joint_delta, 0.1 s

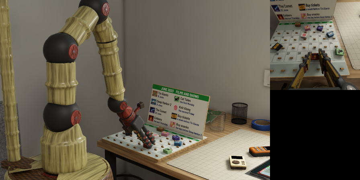R joints -2 2 45 118 -159 25 -9, 548 -21 46, 62 -13 -78, -19 -98 1, 30. Torso joints 116. Base. Camera -1053 -1011 785, 81 53 -26, 55 -84 -1

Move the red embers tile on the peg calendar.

R501501501499498500501514 B500500500
